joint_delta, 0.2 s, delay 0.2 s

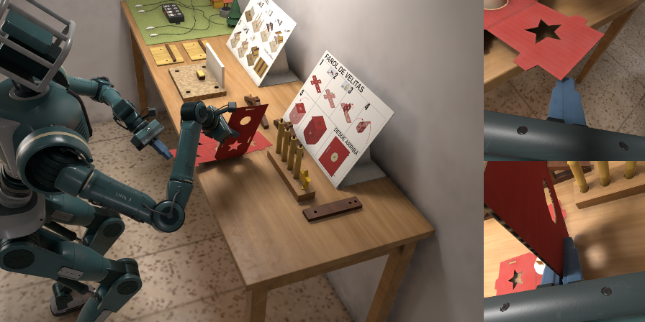R joints 57 31 -38 108 -140 88 49, 581 -140 139, 70 22 -68, 6 -97 -24, 1. L joints 48 35 -70 132 -151 60 38, 387 -34 26, 49 -66 -58, -80 -60 1, 0. Torso joints 267. Base. Camera 96 -1240 1025, 33 70 -64, 91 -40 3

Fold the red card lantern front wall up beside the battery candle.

R471516505534481474512499 L561493524494574522497500 B500500500
